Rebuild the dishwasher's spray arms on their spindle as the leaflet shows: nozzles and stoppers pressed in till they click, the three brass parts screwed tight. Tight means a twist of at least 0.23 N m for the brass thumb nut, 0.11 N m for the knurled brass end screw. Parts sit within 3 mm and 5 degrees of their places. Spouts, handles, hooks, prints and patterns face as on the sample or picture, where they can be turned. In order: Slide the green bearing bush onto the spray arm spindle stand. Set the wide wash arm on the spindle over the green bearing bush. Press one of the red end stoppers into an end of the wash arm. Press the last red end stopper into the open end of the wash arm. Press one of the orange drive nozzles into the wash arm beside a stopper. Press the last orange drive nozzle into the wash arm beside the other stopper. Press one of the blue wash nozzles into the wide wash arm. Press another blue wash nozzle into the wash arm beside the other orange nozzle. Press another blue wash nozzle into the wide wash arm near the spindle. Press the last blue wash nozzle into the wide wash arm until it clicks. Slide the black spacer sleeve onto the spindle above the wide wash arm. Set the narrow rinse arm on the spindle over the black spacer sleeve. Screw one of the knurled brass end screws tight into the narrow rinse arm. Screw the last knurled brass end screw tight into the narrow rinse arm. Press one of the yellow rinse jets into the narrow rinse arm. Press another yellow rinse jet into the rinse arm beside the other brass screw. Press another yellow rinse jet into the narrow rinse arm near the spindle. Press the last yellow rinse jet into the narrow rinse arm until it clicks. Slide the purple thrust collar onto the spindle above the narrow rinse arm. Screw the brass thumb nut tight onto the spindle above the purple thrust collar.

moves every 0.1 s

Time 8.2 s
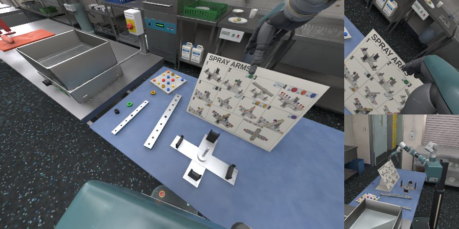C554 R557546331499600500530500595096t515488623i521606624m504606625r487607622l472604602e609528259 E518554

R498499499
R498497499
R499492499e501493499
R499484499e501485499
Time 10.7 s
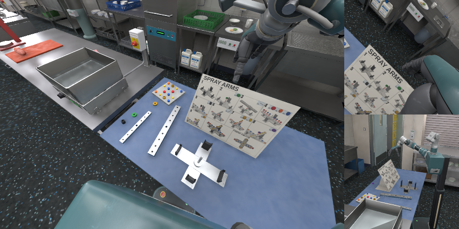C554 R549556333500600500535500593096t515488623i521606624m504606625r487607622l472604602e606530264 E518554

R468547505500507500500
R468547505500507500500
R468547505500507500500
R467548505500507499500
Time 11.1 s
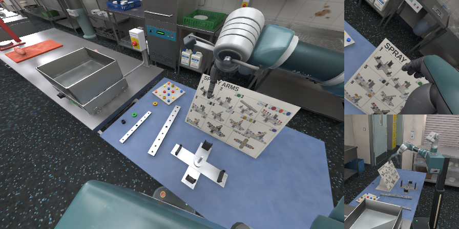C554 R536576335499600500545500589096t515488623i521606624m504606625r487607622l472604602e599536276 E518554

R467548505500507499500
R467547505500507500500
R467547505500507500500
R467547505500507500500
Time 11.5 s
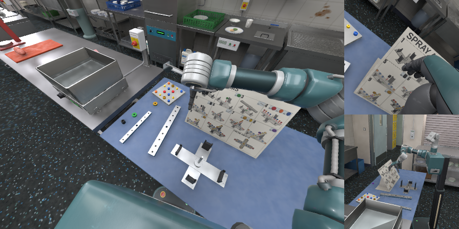C554 R525594337500600500553500585096t515488623i521606624m504606625r487607622l472604602e588545288 E518554

R467547506500507500500
R467546506500507500500
R466546505500507499500
R467545505501506499500
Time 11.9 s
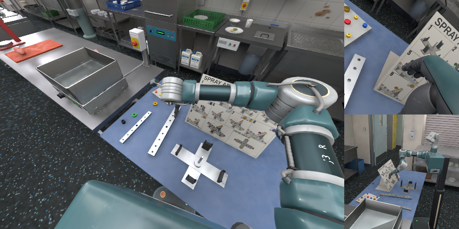C554 R510616340500600499562501578096t515488623i521606624m504606625r487607622l472604602e573556297 E518554

R470542505501506500500
R477532504500505500500
R484522502500503500500
R492511500
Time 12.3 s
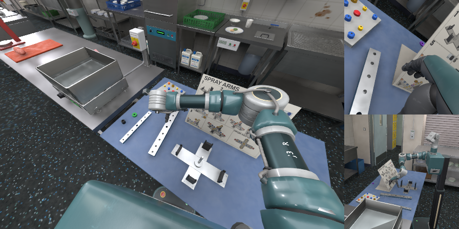C554 R500630342500600499568500574096t515488623i521606624m504606625r487607622l472604602e561565300 E518554

hold
hold
hold
hold
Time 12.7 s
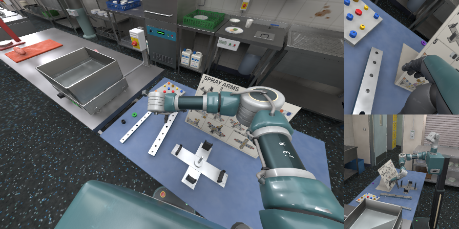C554 R499631342500600500568500574096t515488623i521606624m504606625r487607622l472604602e560565300 E518554

hold
R499499499
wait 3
B500502499
B499508496
B498518492
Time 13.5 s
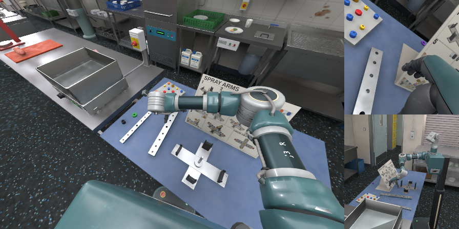C554 R499631342500600500568500574096t515488623i521606624m504606625r487607622l472604602e560565301 E518554

B497529487
B496538483
B495546479
B495552477
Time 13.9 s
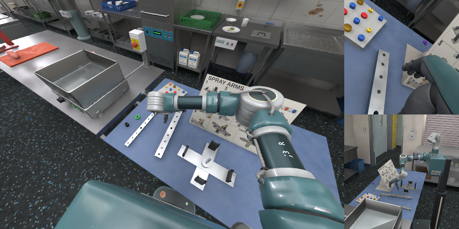C554 R499631342500600500568500574096t515488623i521606624m504606625r487607622l472604602e559565301 E518554

B495557474
B495561472
B494563471
B494564471
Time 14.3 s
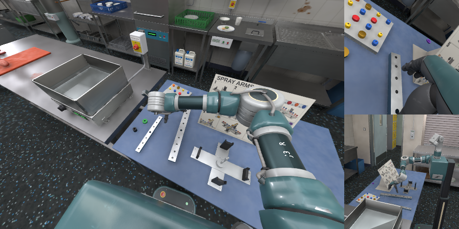C554 R499631342500600500568500574096t515488623i521606624m504606625r487607622l472604602e560565301 E518554

B494563471
B495561472
B495557474
B495552477
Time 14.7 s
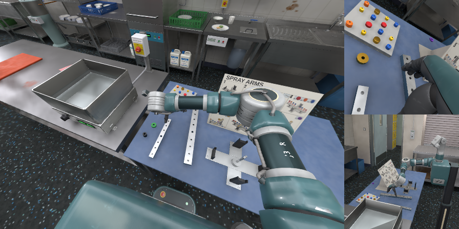C554 R499631342500600500568500574096t515488623i521606624m504606625r487607622l472604602e561565301 E518554

R500500499 B496545479
B496537483
B497528487
B498519491
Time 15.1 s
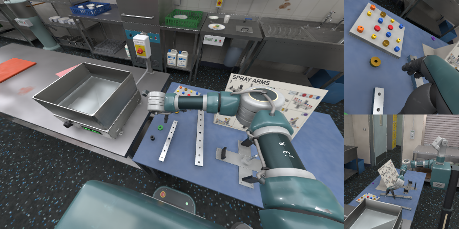C554 R499631342500600500568500574096t515488623i521606624m504606625r487607622l472604602e560565300 E518554

B499509495
hold
hold
hold
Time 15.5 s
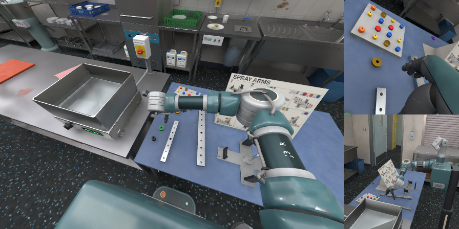C554 R499631342500600500568500574096t515488623i521606624m504606625r487607622l472604602e560565300 E518554

hold
hold
B500500500
Rr500497501
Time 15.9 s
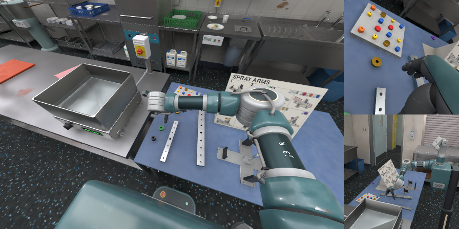C554 R499631342500600500568500574096t515488623i521606624m504606625r487607622l472604602e560565300 E518554

Ri501500500m501500500r500476499l501488505
Ri502500500m502500500r501442481l505457504
Ri502500500r502440455l507437480
Rr502463451l505450456
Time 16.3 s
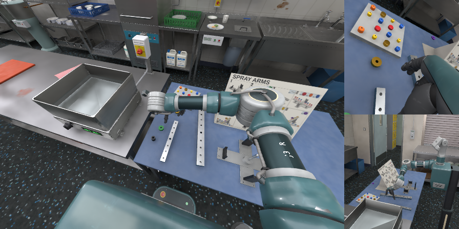C554 R499631342500600500568500574096t515488623i523605624m506606625r488550602l476560605e560565301 E518554

Rr501489468l503478458
Rr501499489l501498478
Rl500502493
R498501499t500503501i500493501m500496500r500501495l500501496
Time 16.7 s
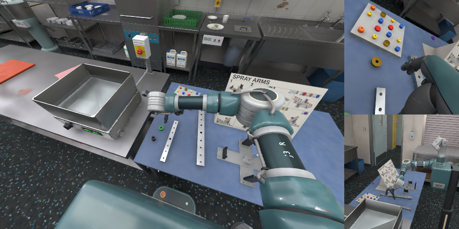C554 R499631342500600500568500574096t515488623i523606624m506606625r490539571l479538563e560565301 E518554

R492507498500501500500t500509501i500488501m500491500l500501497
R484515496500502500500t500511501i501486501m500488500e485516501
R474526494501503500500t500511500i501488500m500488500r500500499e476536498
R468534492501503500500t500511500i500489500m500488500e471552492
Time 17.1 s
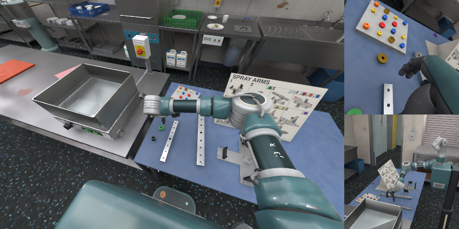C554 R493637341500600500569500572078t515499624i524590626m506594625r490540566l478539560e554572301 E518554

R465537491501503500500t500512500i500489500m500488500e466553488
R467534491501504500500t500514500i500496500m501488500e465537490
R474526493t500505500i500495500m501495500e471520494
R483517496501502500500t500504500i500496500m500495500e481511496
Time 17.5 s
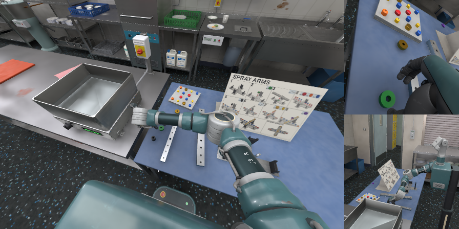C554 R481649338499600501573500569054t515512624i524581626m506581625r490540566l478539560e541588297 E518554

R492508498t500499500i500499500m500499500
Rt500512499i499495499m500493499r500500499l500500499
R500499499500500501500t500502500i500499500m500499500r501500500l501500500
Rt500509499i500495499m500495499r500500499l500500499
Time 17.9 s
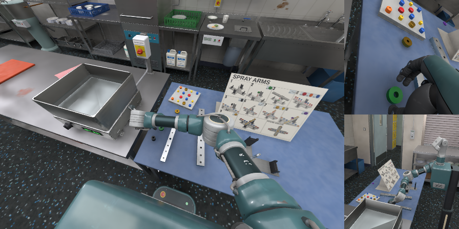C554 R478652338499600501574500568042t515519624i523576625m506576625r490540566l479539559e539590296 E518554

R501501499t500497500i500501500m500502500r500500501l500500501
R505505498
R508509498
R506513498e505512494
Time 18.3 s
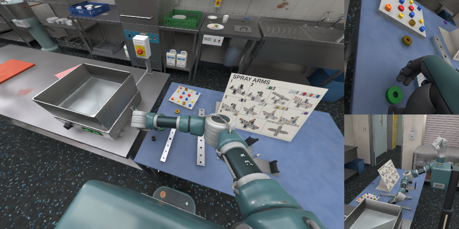C554 R480654337499600501574500568045t515517624i523577625m507577625r490540567l478539560e540591296 E518554

R503513499t500504500i500497500m500497500r500500499e502517491
R500509499t500505500i500496500m500496500
R500503499500500500500i500496500m500496500
Rt500504500i500496500m500496500
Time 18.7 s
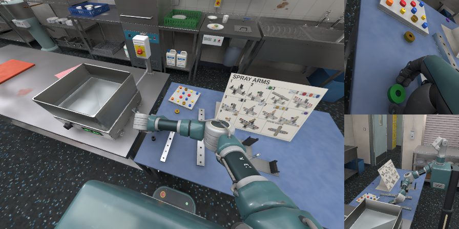C554 R481658337499600501574500568039t515520624i523574625m506574625r490540566l478539560e540595294 E518554

Rt500503500i500496500m500496500
Rt500503500i500496500m500496500
Rt500503500i500496500m500496500
Rt500503500i500496500m500496500
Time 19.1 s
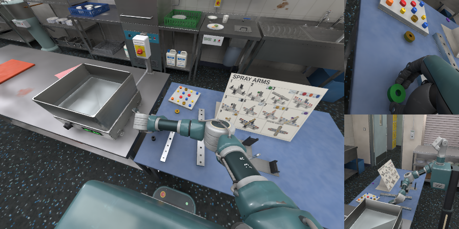C554 R481658337499600501574501568031t515524624i523569625m506569625r490540566l478539560e541595294 E518554

Rt500499500i500501500m500496500
Rm500496500
Rt500502500i500499500m500501500
R499499499t500508499i500496500m500499500r500500499l501500499
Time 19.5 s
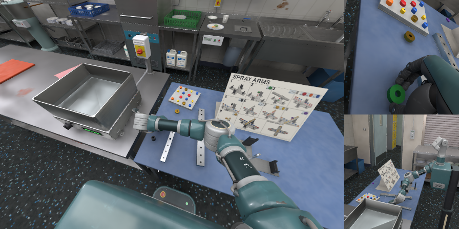C554 R481658337499600501574501568031t515522624i523569625m506566625r490540566l478539560e541595294 E518554

R499495499t500510498i500495499m500499499r500500497l501500497
R499490499m500497499
R500484499t501508498i499495498m500496498r500500497l501500497
R504482498t501509498m500495498r500500497l501500497
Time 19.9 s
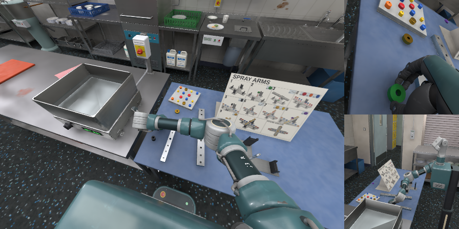C554 R481655337499600501574500568027t515525624i524568625m507567625r490540563l479539557e541593294 E518554

R515482493500501500500i499495499
R529484487500503500500t501510498r500500497l500500498
R541486482500504500500i500494499r500500497l500500498
R548487479500505500500t501512498m499495499l500500498e548484498
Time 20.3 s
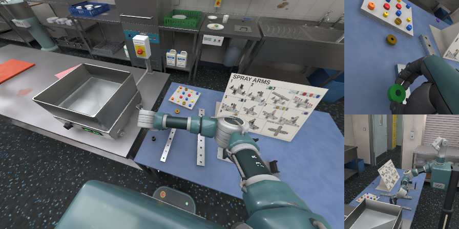C554 R489649334498600501575500566027t515525624i523568625m507567625r490540560l479539554e553591294 E518554

R551487478500505500500t501513497i499493498m499494498r500501498l500501498e549471500
R551487478500505500500e548461500
R551488478499505500500l500501499e544455498
R551488477499506500500t501513497r499501499l500501499e541451495
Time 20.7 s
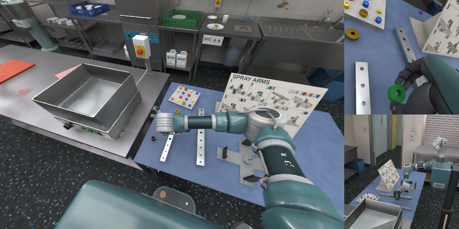C554 R512643324498600502580501560026t515525624i523567625m506566625r491541557l479540552e572577294 E518554

R551487477499506500500e539453490
R551487477499505499500
R550487478499505499500r500502499l500501499
R550487478500505500500
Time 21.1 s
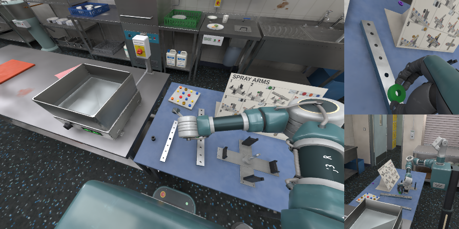C554 R531638316498600501584501555026t515526624i523567625m506566625r490541557l478541551e590562287 E518554

R549486478500505500500
R549486477499505499500
R549485478499505499500
R549485478500505499500
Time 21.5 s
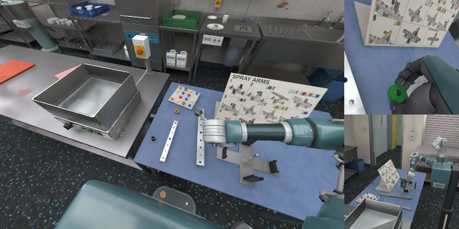C554 R552633307498600501587501548026t515526624i523567625m506566625r490543556l478542551e607556270 E518554

R549485478500505500500
R549485477500505500500
R549486478500505500500
R548487478500505499500
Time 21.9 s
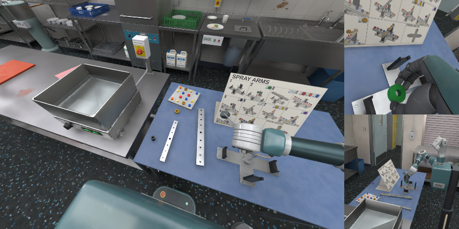C554 R576626298498600502591501541026t515526624i523567625m506566625r490543556l478542551e620551244 E518554

R547488479500505499500
R543490480500504499500
R533494485500503500500
R521497490500503500500
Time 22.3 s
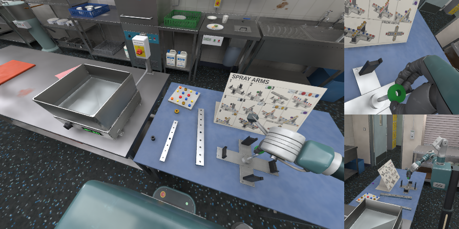C554 R594622290499600502593501536026t515526624i523567625m506566625r490543556l478542551e623552220 E518554

R509498496
hold
hold
R498500499500500499500
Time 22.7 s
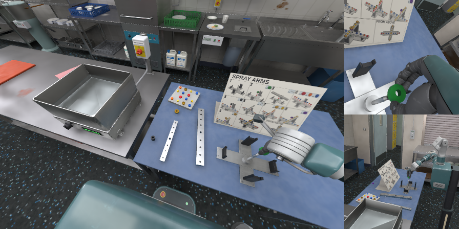C554 R597622289499600502594501535026t515526624i523567625m506566625r490543556l478542551e623552217 E518554

hold
R499499499
R499501499
R499509499500500501500
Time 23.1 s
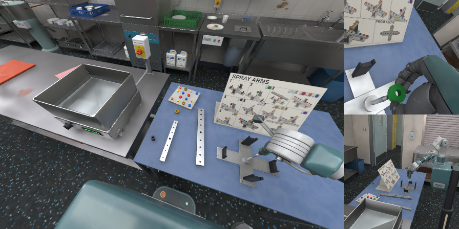C554 R597622289499600502594500535026t515526624i523567625m506566625r490543556l478542551e623553217 E518554

R498515499
R498516499
R498515499501500500500
R499514499
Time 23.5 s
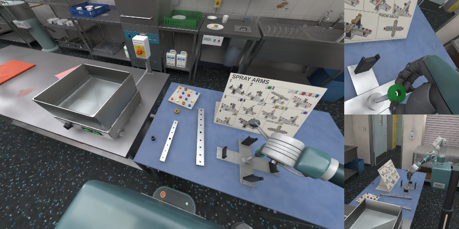C554 R596629289498600502594501535026t515526624i523567625m506566625r490543556l478542551e623554218 E518554

R499513499
R499514499
R498516500
R498522500
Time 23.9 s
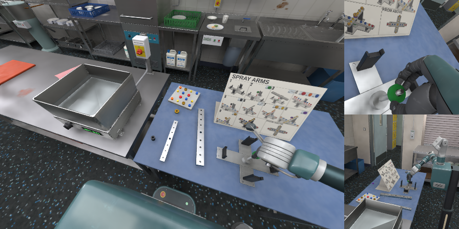C554 R596636289498600502594501535026t515525624i523567625m506566625r490543556l478542551e623556220 E518554

R499528499
R499531499
R499529499e499507513
R499523499e499503512
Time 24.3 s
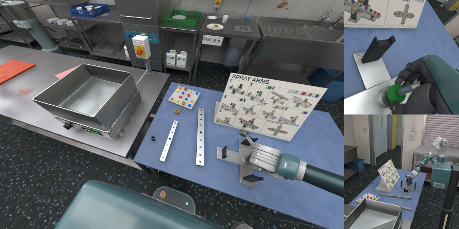C554 R596648289498600502594501535026t515525624i523567625m506566625r490543556l478542551e623559226 E518554

R499515499t500509498i499495499m500496499e499503507
R499508499t500502500i500499500m500499500
R499503499t500499500i500501500m500501500
Rt500499500i500501500m500502500
Rt500498500i500502500m500502500
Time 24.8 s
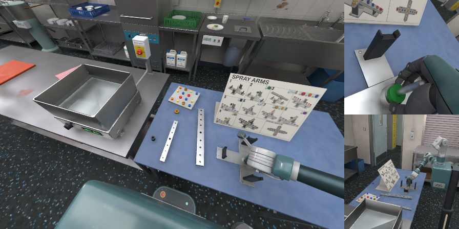C554 R596652289498600502594501534030t515523624i523569625m506568625r490543556l478542551e623560228 E518554

Rt500498500i500503500m500503500
Rt500495500i500505500m500506500r500499502l500499501
Rt500496500r500497503l501497503
Rr500498506l500499504
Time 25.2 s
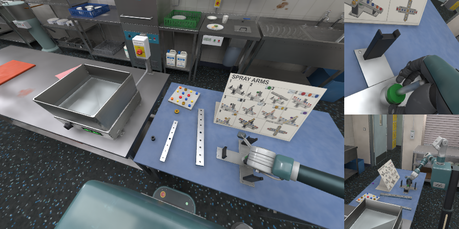C554 R596652289498600502594501534040t515519624i523574625m506573625r490541558l478540553e623560228 E518554

Rm500502500r500499504l500499503
Rl501499506
R498499500r500500502
Rr500500502
